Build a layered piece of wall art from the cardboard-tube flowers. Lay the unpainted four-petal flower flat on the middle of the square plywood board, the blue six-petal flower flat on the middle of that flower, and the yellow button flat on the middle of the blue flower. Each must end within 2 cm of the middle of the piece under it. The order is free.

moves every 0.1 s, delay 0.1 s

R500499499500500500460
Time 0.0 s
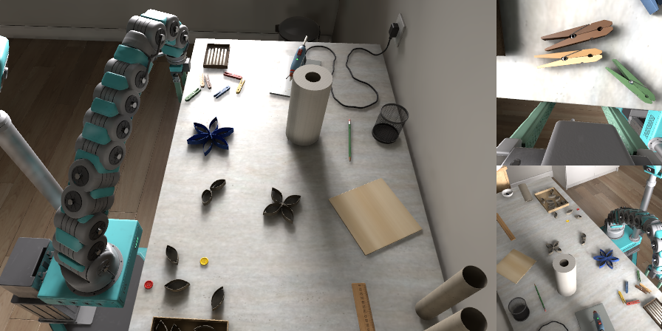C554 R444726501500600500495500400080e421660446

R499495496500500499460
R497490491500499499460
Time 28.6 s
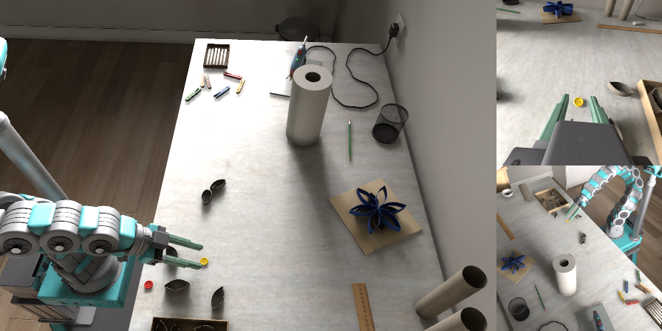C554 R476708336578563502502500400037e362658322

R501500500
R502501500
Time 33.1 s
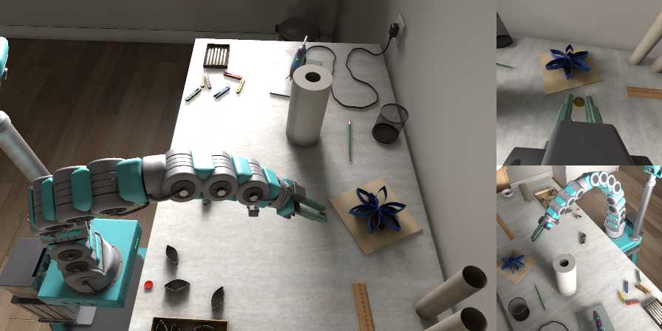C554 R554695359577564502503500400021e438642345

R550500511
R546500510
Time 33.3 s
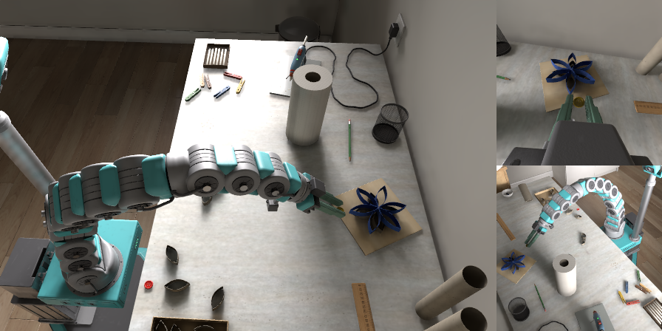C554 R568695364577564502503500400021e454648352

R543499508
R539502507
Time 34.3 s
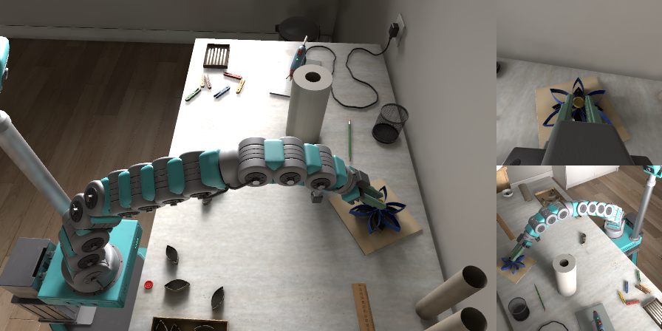C554 R590698370577563502502500400021e476664367

R499499499
hold
R498498499
hold
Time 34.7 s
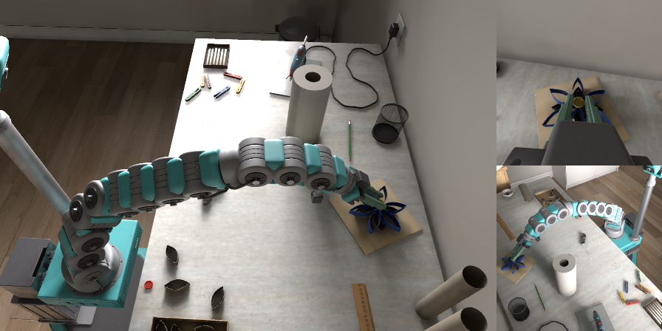C554 R590698369578563502502500400021e475663367

hold
R499499499
hold
R499500499
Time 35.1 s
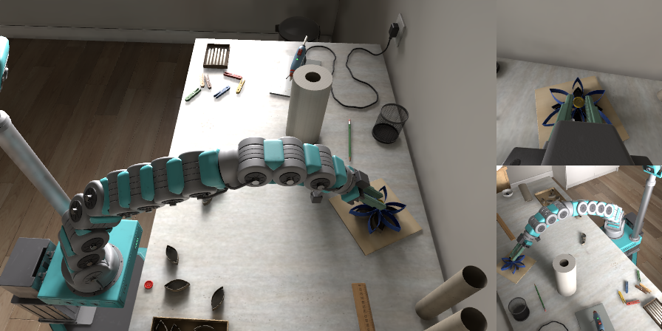C554 R590698369578563502502500400021e475663367

R501504499
R502507499
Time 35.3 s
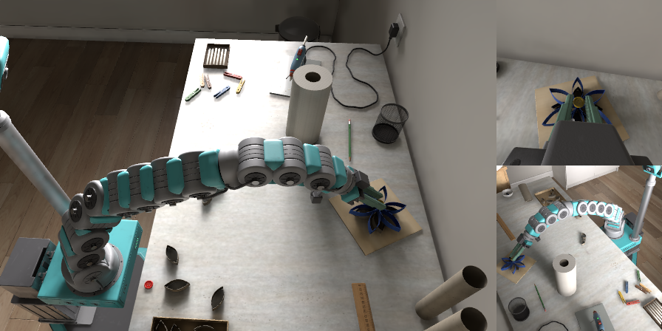C554 R591699369578563502502500400021e475664366

R502510500
R500509500
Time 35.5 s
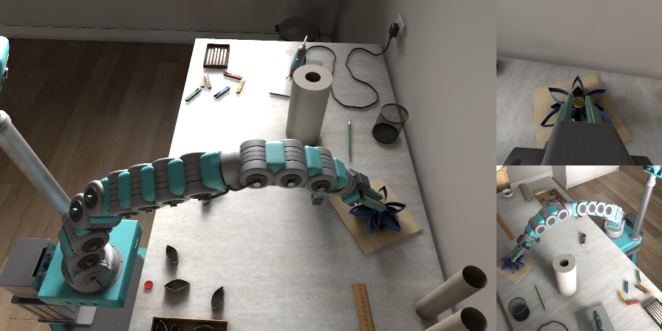C554 R591700369577563502502500400021e476664366

R499506500
R499502499
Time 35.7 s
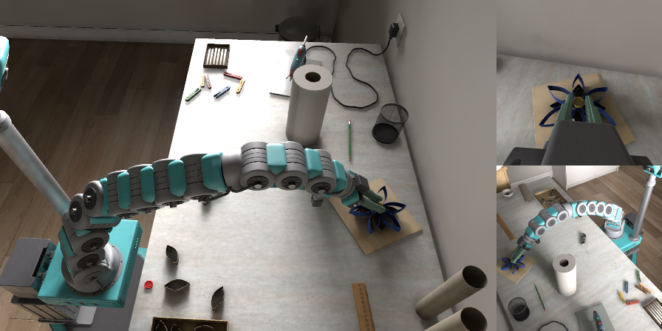C554 R591703370577563502502500400021e476665366

hold
hold
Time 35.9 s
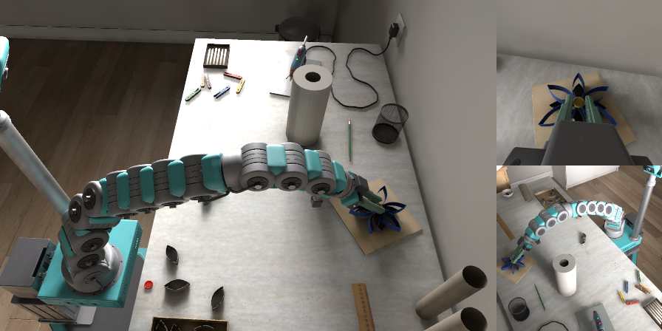C554 R591703369578563502502500400021e476665366

hold
R499499499500500500511
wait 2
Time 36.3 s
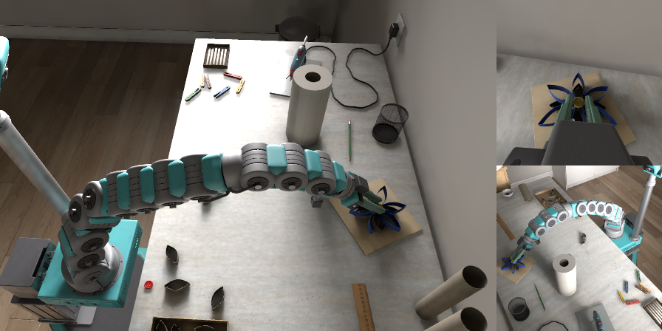C554 R591703369577563502502500400021e476665366

hold
hold
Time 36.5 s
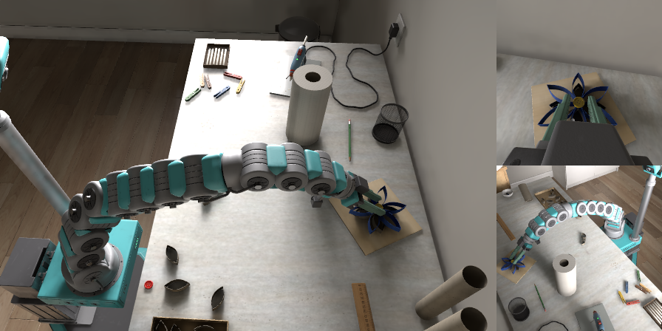C554 R591703369577563502502500400032e476665366

hold
R498496499
R495491499
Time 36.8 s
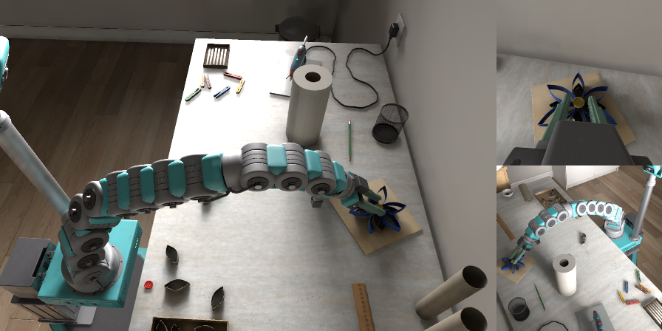C554 R591703369577563502502500400032e476665366

R489483499
R481474499
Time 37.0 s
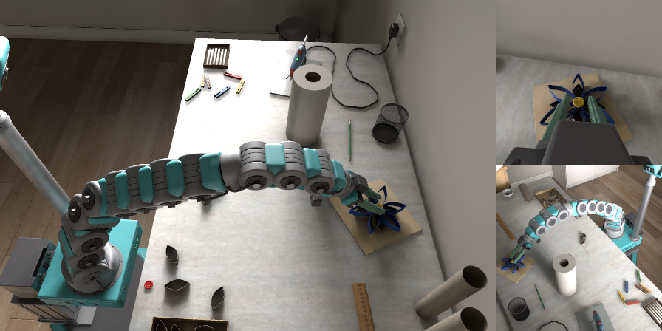C554 R590701369577563501502500400032e475664366

R472468499
R464469499
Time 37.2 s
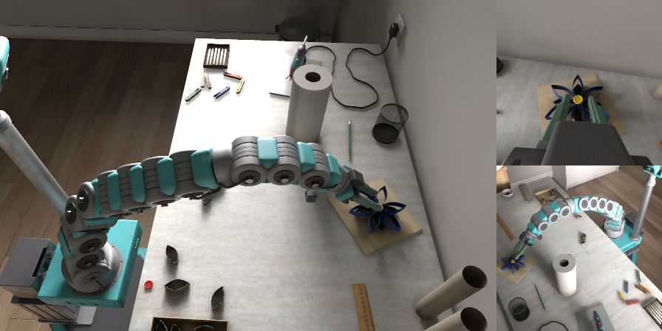C554 R585695369578563501502500400032e471659364

R460472499
R463477499
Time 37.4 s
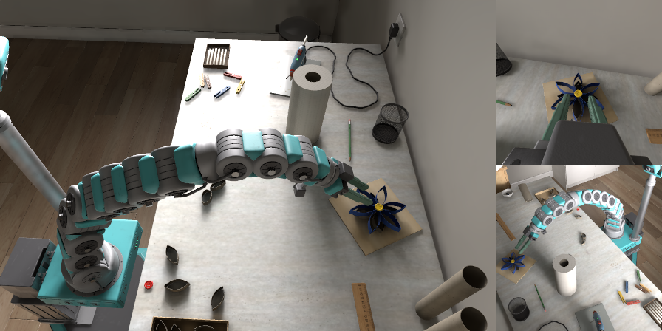C554 R575687369578563501502500400032e459649360

R471484499
R480490499
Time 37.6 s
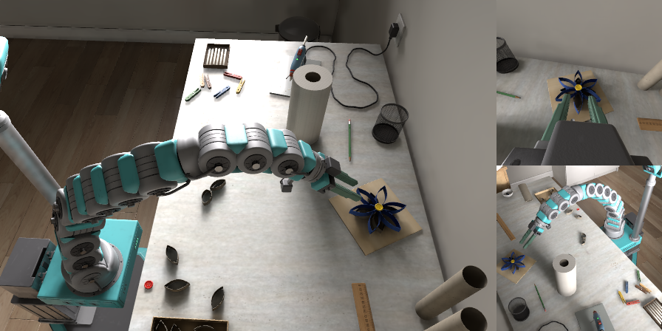C554 R569683369578562501502500400032e456647358

R489494499
R495497499
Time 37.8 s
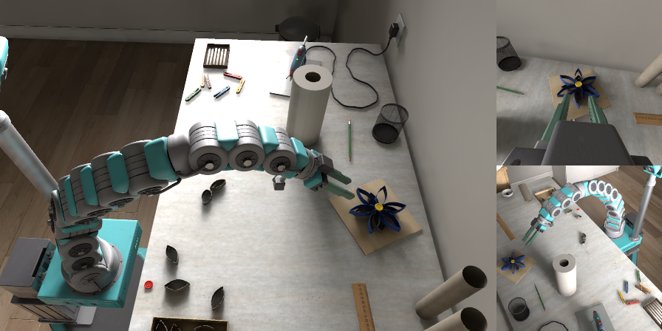C554 R566682369578563501502500400032e452644357

hold
hold
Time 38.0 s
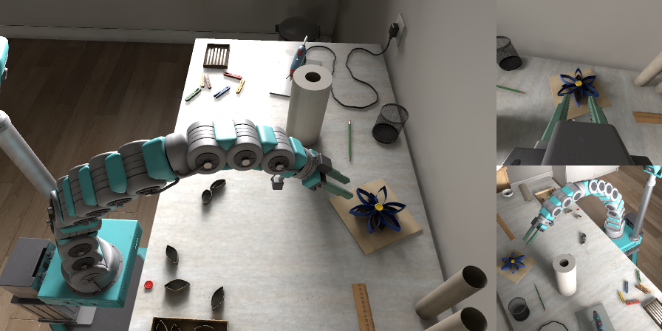C554 R565682369578563501502500400032e451643357

hold
hold
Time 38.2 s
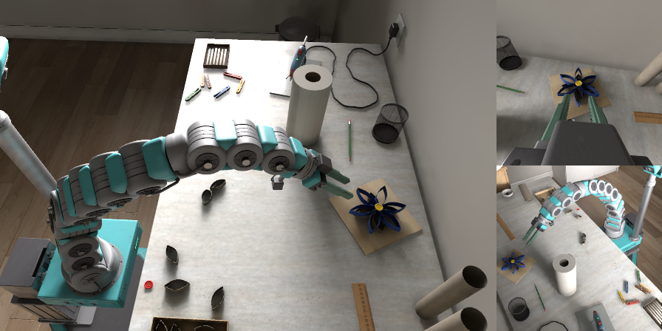C554 R565682369577563501502500400032e451643357

hold
hold
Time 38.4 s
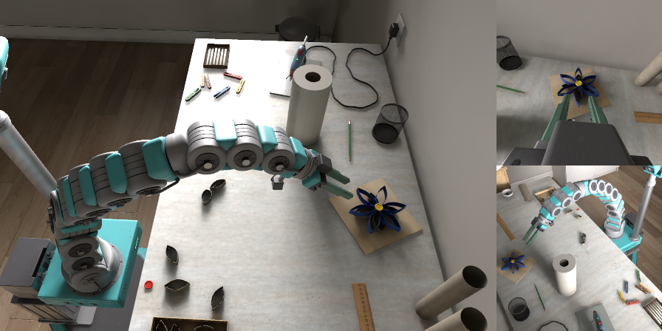C554 R565682369577563502502500400032e451643357

hold
hold
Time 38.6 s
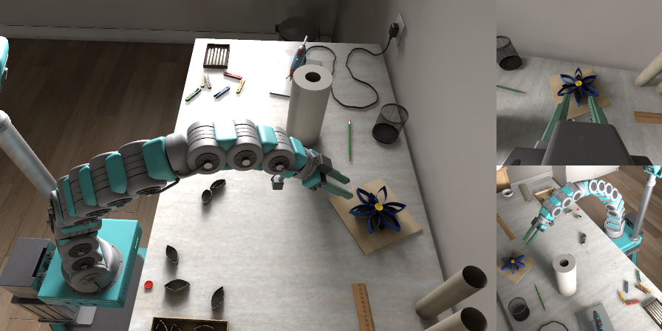C554 R565682369577563502502500400032e451643357

done
